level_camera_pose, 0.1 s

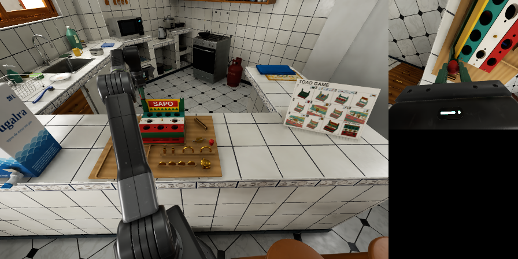R -311 467 819, -1 100 -1, 53 0 -85, 27. Base. Head -32 42. Camera 675, 0 67 74, 100 0 0
R422617455499600499553500415027 B500500500 E500500

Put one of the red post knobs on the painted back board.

R422617455499600500506500400000
